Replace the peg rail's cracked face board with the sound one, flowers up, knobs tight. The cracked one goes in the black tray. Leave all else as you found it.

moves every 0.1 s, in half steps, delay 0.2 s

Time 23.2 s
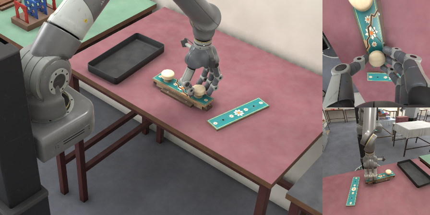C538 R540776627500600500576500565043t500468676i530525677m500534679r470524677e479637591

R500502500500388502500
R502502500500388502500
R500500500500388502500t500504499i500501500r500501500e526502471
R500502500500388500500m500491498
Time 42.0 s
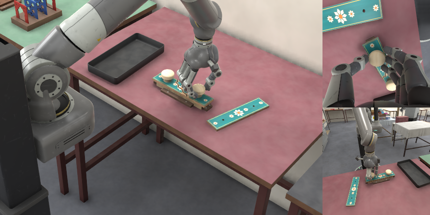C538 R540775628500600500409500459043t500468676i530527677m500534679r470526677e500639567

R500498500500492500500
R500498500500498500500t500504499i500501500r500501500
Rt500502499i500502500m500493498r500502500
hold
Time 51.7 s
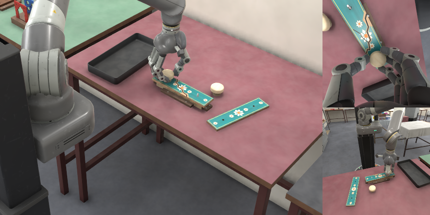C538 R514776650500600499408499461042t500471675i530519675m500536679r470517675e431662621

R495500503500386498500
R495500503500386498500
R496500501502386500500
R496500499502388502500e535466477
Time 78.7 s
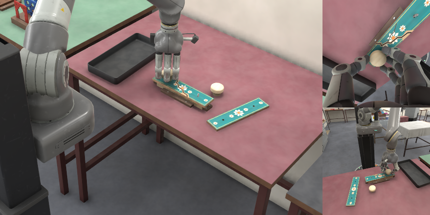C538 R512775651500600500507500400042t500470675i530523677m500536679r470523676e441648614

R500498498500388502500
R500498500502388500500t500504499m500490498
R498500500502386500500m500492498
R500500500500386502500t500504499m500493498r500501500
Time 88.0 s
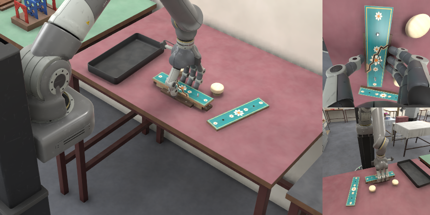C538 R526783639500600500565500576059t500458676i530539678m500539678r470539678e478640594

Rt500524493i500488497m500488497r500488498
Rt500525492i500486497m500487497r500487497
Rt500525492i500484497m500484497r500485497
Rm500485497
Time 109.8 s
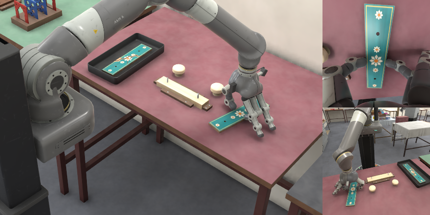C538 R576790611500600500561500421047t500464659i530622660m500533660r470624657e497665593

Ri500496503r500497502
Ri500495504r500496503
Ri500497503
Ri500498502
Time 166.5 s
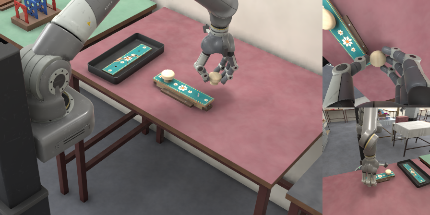C538 R553770639500600501590500543043t500470676i530524677m500536679r470525677e483646595

R486498489500392500500m500490498
R484500489500392500500t500504499m500490498
R484500489500392500500
R484500487500390502500
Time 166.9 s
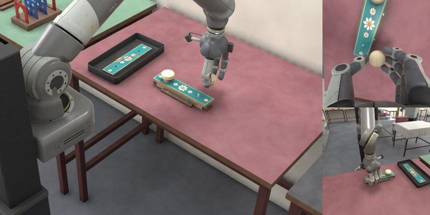C538 R550770636500600500528500596044t500468676i530527677m500535679r470527678e487642588

R486500489500390502500
R486500489500392500500
R484500487500392500500
R484498487502392500500
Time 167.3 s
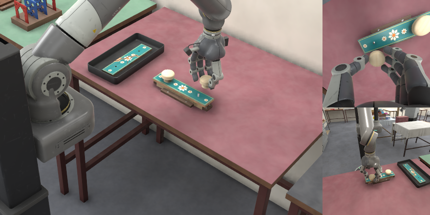C538 R547770633500600500446500584043t500468676i530527677m500534679r470527678e492639580

R484500489502390502500
R486500489500392502500
R486500489500396500500
R486500489500402500500
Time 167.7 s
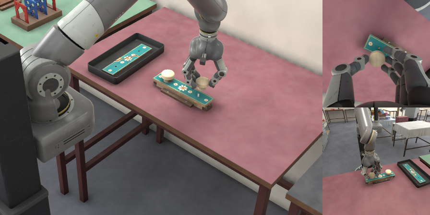C538 R543770630499600500401499516043t500468676i530527677m500534679r470527678e496637572

R490502490500420500500
R493506493500442500500
R495512497500464500500
R496512499502482500500
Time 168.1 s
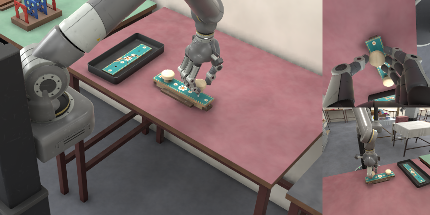C538 R540770628500600500413500450043t500468676i530527677m500534679r470527678e499637565

R498508500
R500504498500498500500
hold
hold
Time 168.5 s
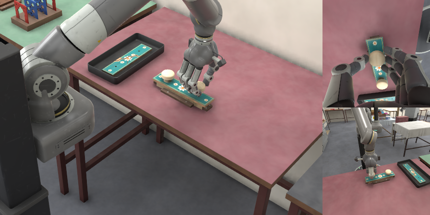C538 R540772628500600501421500439043t500468676i530527677m500534679r470527678e501638564

hold
R502500498
R504502499
hold
R502502498
R500504500
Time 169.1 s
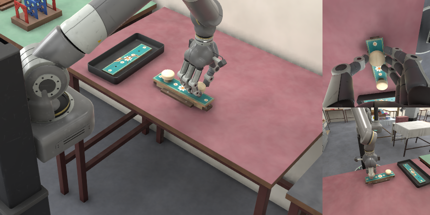C538 R540772628500600500421500439043t500468676i530527677m500534679r470527678e501638564

R500504500
R500504500
R500504500
hold
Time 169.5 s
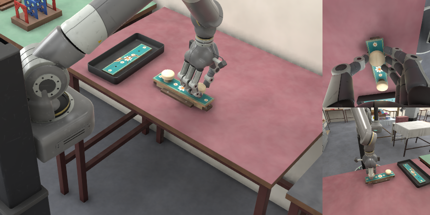C538 R541773628500600500421500439043t500468676i530527677m500534679r470527678e502639564

hold
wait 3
R500502500
R500506500
R500506500
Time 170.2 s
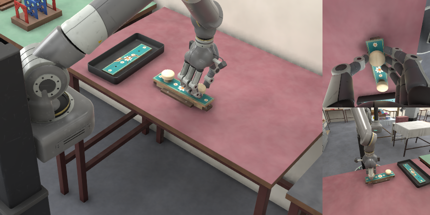C538 R541774628500600500421500439043t500468676i530527677m500534679r470527678e502639564

R500504500
R500502498500508500500
R500502498500518500500
R500502498500538500500t500506498
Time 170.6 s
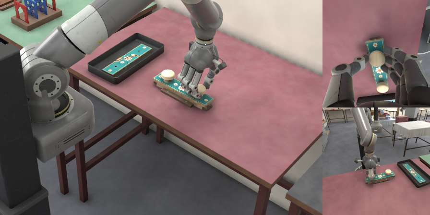C538 R541775628500600500420500439043t500468676i530527677m500534679r470527678e502640565

R498502498500562500500
R498502498498584500500
R500502498498600500500t500507498i500499500m500490498r500499500
R500502500500608500500t500508498i500498500
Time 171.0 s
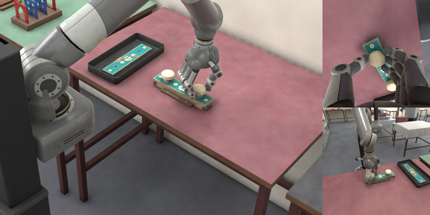C538 R541775627500600500404500473043t500468676i530527677m500534678r470527678e500639567

R500500498500612500500t500509498r500498500
R498500498500612500500
R498500500500612500500t500508498
R498500500498612500500t500506499i500501500m500491499r500501500
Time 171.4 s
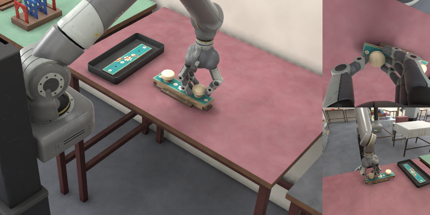C538 R541775627500600500415500553043t500468676i530525677m500534678r470525678e496637572

R498502500498612500500t500505499
R498502500498612500500m500492498
R500500500500612500500t500504499i500501500r500501500
R500502500500612498500m500492498
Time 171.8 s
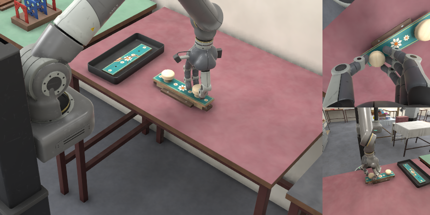C538 R540775627500600500487500599043t500468676i530526677m500534679r470526678e490636579

R500502500498612498500t500505499m500491498
R498500500498612500500t500506499
R498500500500612500500t500507499i500499500r500499500
R500500500500612500500t500507498m500491498
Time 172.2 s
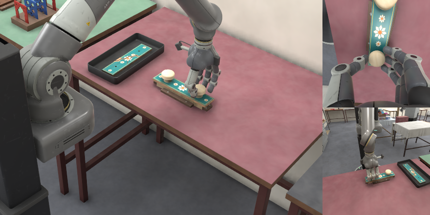C538 R540775627500600500567500574043t500468676i530526677m500534678r470526678e483636586

R500500502500612500500e465516540
R500502502500612500500t500506499
R500500500500612500500t500505499i500501500m500492499r500501500
R502500500498612500500
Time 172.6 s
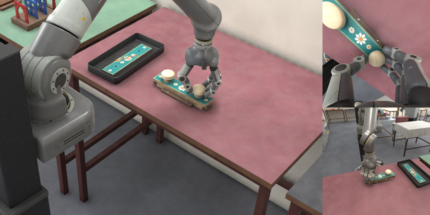C538 R540775627500600500600500496043t500468676i530526677m500534678r470526678e476639594

R502502500498612500500
R502502500498612498500
R502502500500612498500
R502502500500612500500
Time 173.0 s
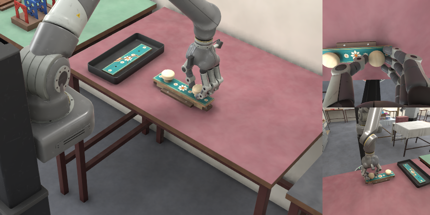C538 R540775628500600500561500421043t500467676i530526677m500533679r470527678e469643602

R502502498500612500500
R502502498498612500500
R502500498498612500500
R502502498500612500500
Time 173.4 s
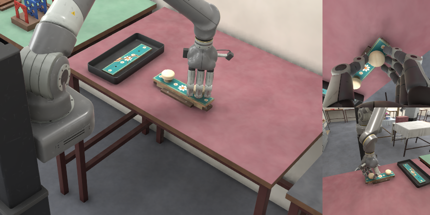C538 R540775628500600500479500402043t500467676i530527677m500533679r470527678e461649610

R502502498500612500500
R500500498498610500500
R500502498498606500500
R500502498500592498500
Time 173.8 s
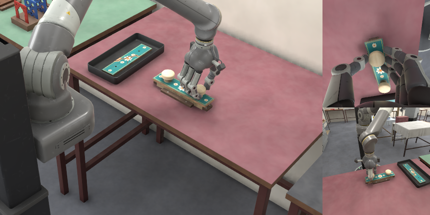C538 R540775628499600500412500453043t500467676i530527677m500534679r470527678e455658616

R500500498500572498500
R500500498500542500500e490524510
R500500500500514500500
R500500500500502500500
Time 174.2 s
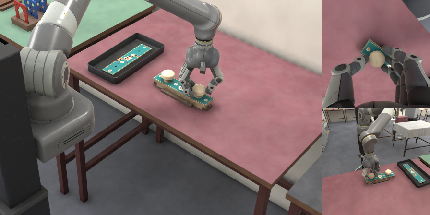C538 R540775627500600500401500514043t500468676i530527677m500534679r470527678e450666621

Rt500505499
R500500500500500500500t500504499m500494498
Rt500502500m500497500
R498500500500496500500t500499500m500501500
R498500500500488500500t500498500i500502500m500502500r500502500
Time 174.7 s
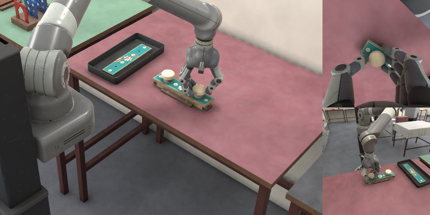C538 R540776627500600500402500517043t500468676i530527677m500534679r470527678e450668621

R498502500500480500500t500497500i500504500m500503500r500504500
R498502500500464500500t500496500i500505500m500504500r500505500
R498500500500442500500t500493499i500509500m500505499r500509500
R498498500500418500500t500493499m500502499r500508500
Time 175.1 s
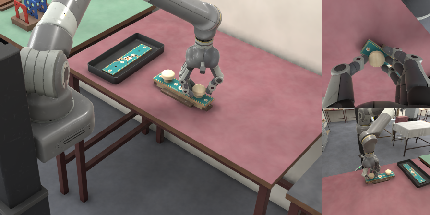C538 R540776627500600500400500509047t500465677i530528677m500536679r470528678e450667621

R500498498500400500500t500496499
R500500498500392500500t500499500i500503500m500499500
R500500500500388500500t500501500
R500498500500388500500
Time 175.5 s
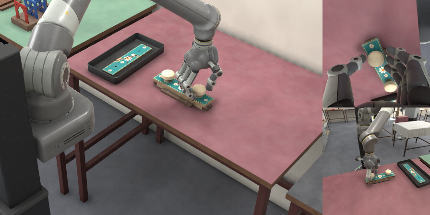C538 R540776627500600500413500451057t500459676i530536678m500539678r470537678e454660617

R502498500500388500500
R500500500500390502500
R500500500500390502500
R500498500502388500500
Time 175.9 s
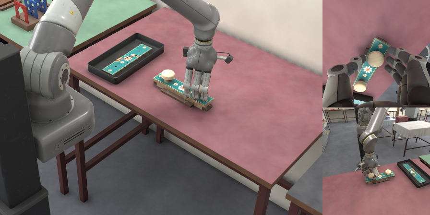C538 R540776627500600500481500402056t500459676i530538678m500538678r470538678e460650611

R500498498502390500500
R502498498500390500500
R502500500500388500500
R500500502500388502500
